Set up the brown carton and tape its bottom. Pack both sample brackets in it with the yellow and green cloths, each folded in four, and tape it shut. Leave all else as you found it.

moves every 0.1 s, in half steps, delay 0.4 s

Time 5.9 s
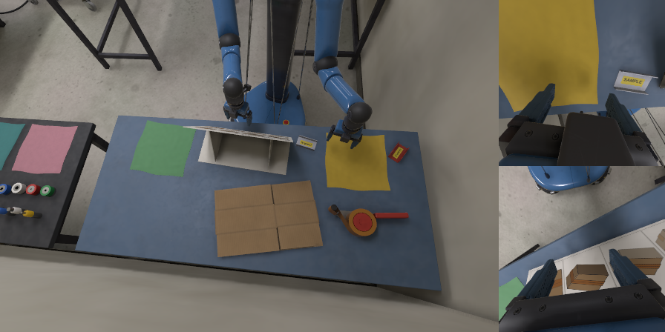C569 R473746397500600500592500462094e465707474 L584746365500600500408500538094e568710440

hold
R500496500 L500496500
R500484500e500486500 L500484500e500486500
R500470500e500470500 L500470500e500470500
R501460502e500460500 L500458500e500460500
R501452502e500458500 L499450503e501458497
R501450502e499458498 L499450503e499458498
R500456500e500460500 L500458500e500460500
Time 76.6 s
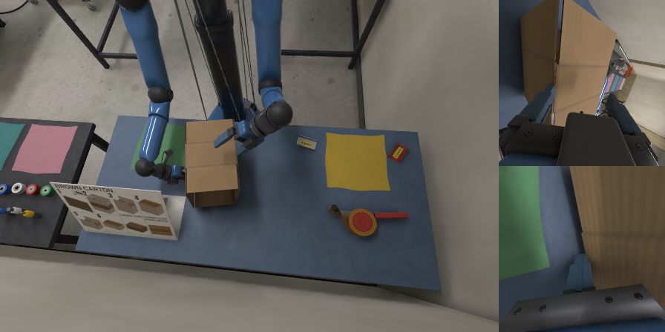C569 R418764333559581505581441506000e393708409 L467691336424563483437422495094e508704409

R500498500502500495500 L487498500502502504500
R500498500500500496500 L488498499
R500498500500500496500 L488498499
R500498500500500496500 L488498499499500503500
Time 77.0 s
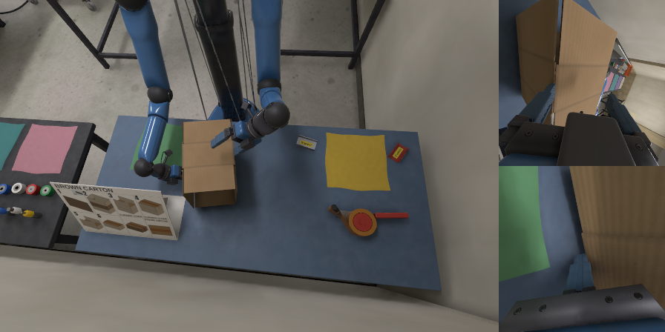C569 R418764333562579504579438505000e392708409 L465691336423562484437422495094e507704408

R500498500500500496500 L488498499
R501498502501500493500 L489498501501502502500
L489500501501502502500
R500498500500500496500 L487500500
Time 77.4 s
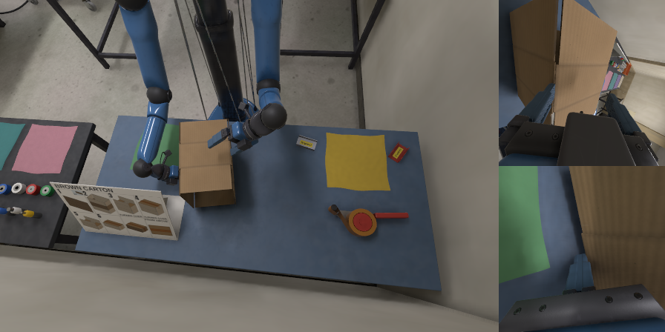C569 R418764333564576505576435505000e392708408 L462690336422561485438421495094e506703407

R500498500500500496500 L487500500501502502500
R498498501502500495500 L488498499
R498498501502500495500 L490498498501500502500
R500498500500500496500 L488500499501500502500
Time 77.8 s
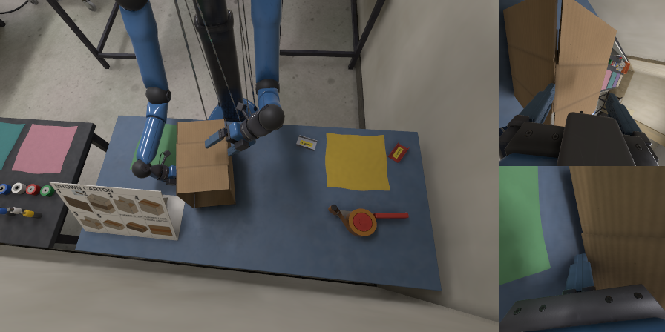C569 R418764333567574505574433505000e391708408 L460690336422560486440420496094e505703407

R501498502500500496500 L488500499499502503500
R501498502500500496500 L488500499499502503500
R500498500502500495500 L488500499501500502500
R500498500502500495500 L488500499501500502500
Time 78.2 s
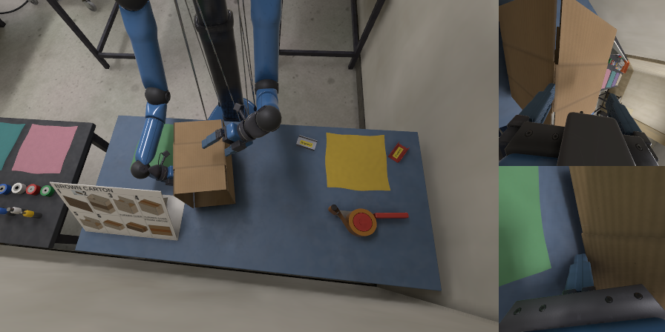C569 R418764333570571505571430505000e390707407 L457690335421560487440420495094e505703407

R500498500500500496500 L488500499
R500498500500500496500 L488500499501502502500
R498498501500500496500 L488500499
R498498501500500496500 L488500499501500502500
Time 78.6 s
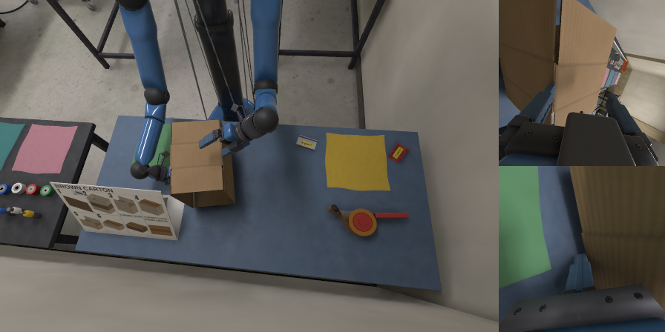C569 R418764333573569505568427504000e390707407 L455690335420559488441419496094e504703406

R500496500502500495500 L488500499501500502500
R500496500502500495500 L488500499499502503500
R498498501500500496500 L488502499499502503500
R498498501500500496500 L488502499
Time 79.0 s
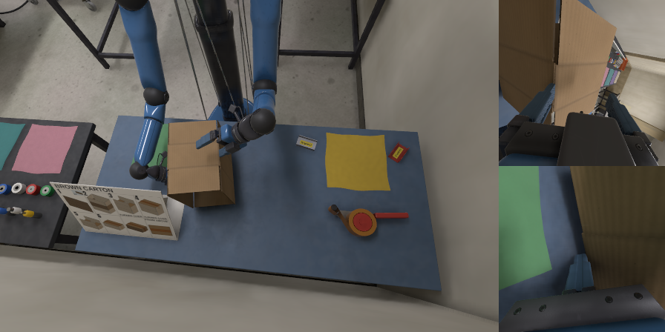C569 R418764333575566505566425504000e389707406 L452690335419558490442419496094e503702406

R500496500500500496500 L488502499501500502500
R500496500502500495500 L488502499
R498498501502500495500 L488502499501502502500
R498498501500500496500 L488500499
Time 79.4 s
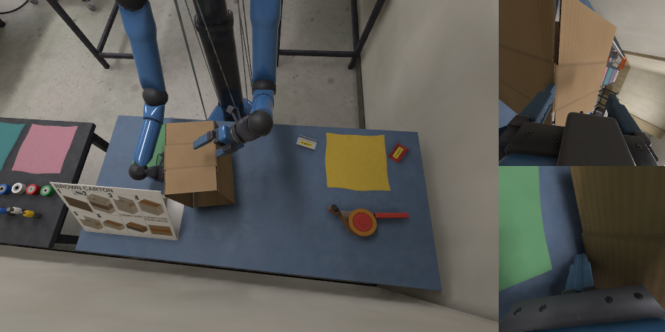C569 R418764333577563505563423504000e389706405 L450690335418557491443418496094e502702406

R500496500499500494500 L488500499
L488502499499502503500
R497496499500500496500 L488502499
R497496499502500495500 L489500501501500502500
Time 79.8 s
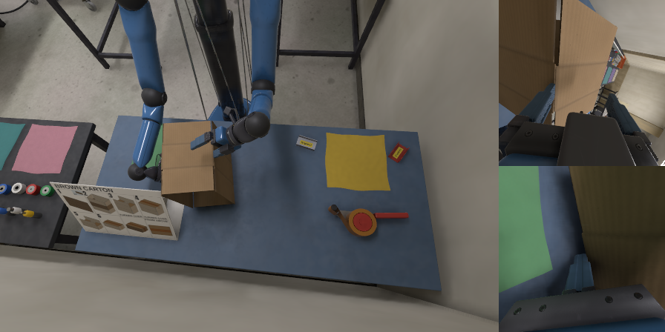C569 R418763333579560506560420504000e388706404 L447691335418556492444417496094e501702406

R500498500502500495500 L488500499501500502500
R500498500500500496500 L487502500501502502500
R498498501500500496500 L487502500501502502500
R499498503500500496500 L488500499
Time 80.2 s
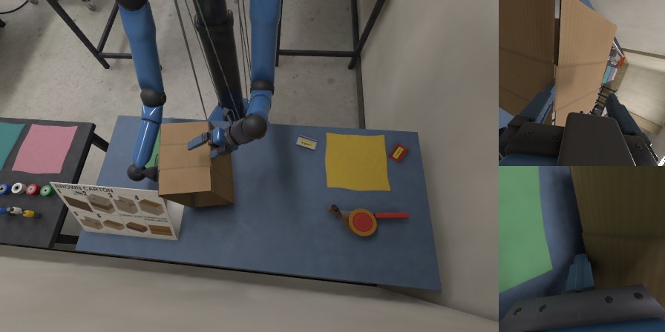C569 R417763333582557506557418504000e387705404 L445691334417555493445417496094e500702405

R501498502500500496500 L490500498
R500498500501500497500
L498500501
hold
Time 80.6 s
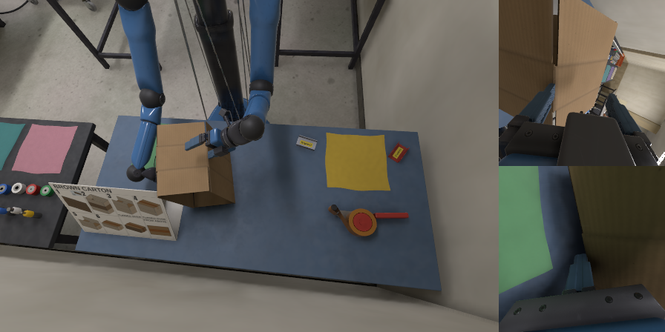C569 R417762333584554506554416504000e386704403 L442691334416555494446416496094e499702405

L498500501501500502500
hold
hold
L503500501
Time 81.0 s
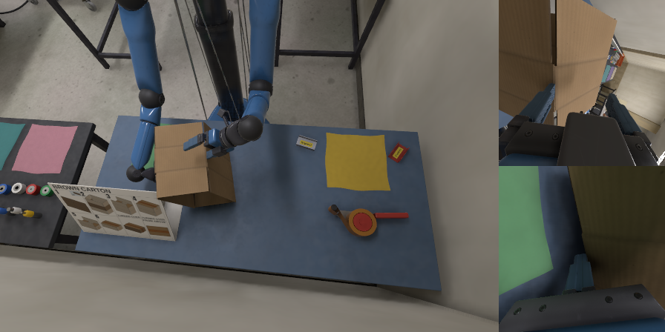C569 R417762333584553506553415503000e386704402 L441691334416555494446416496094e499702405

L507498501499502503500
L514498502
L520498504499500503500
L524496504499500503500
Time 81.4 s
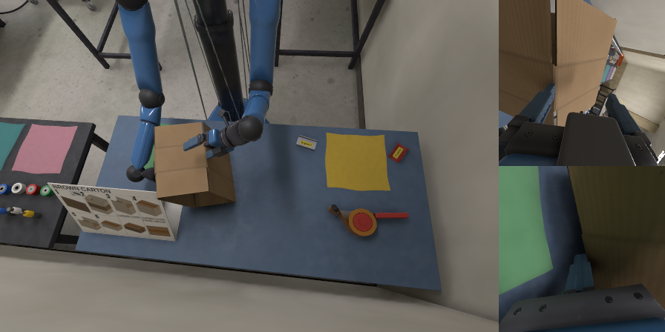C569 R417762333584553506553415503000e386704402 L441691334416554494446416495094e499702405

L529496504499500503500
L529496504500500504500
L528496502500500504500
L528498502500500504500
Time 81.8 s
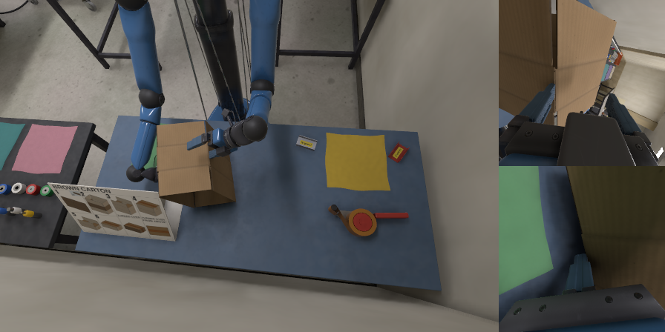C569 R417762333584553506553415503000e386704402 L445691335415552494448415496094e500702406

L529498504500500504500
L527498504500500504500
L527500504500500504500
L529500504499500507500
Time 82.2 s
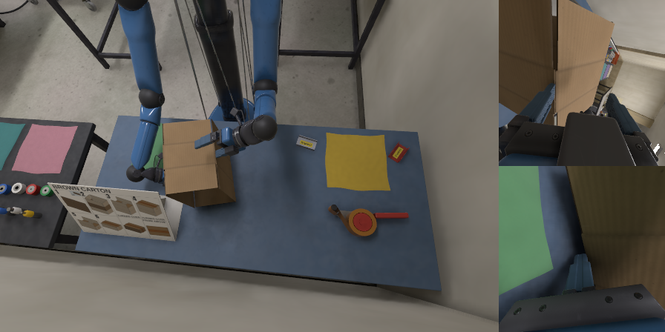C569 R417762333584553506553415503000e386704402 L451690335413550494450413497094e503703406

L529500504499500507500
L529500504500500504500
L528500502500500504500
L523500502500502504500
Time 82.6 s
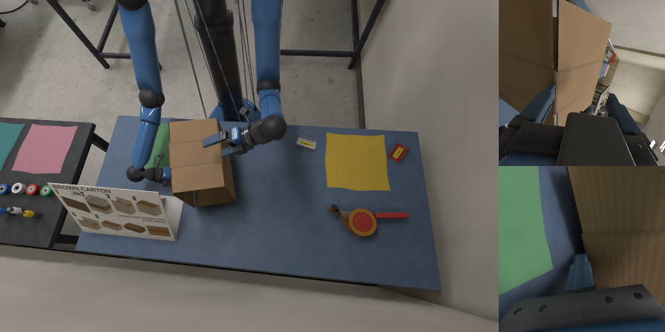C569 R417762333584553506553415503000e386704402 L457689335412547494453412497093e506703407

L520500504500500504500
L514498502500500504500
L510498502
hold
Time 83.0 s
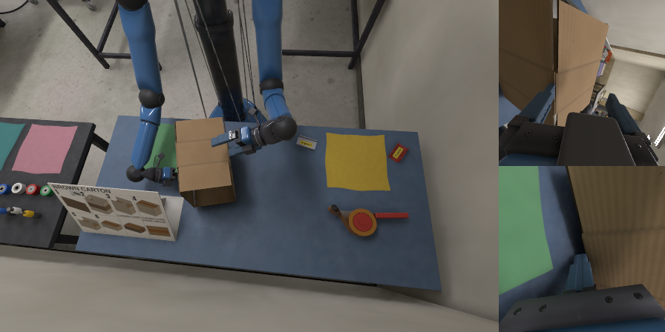C569 R417762333584553506553415503000e386704402 L463689336410543493457410497094e509704409

hold
hold
R501500502501500502500 L500500500
R501500502500500504500
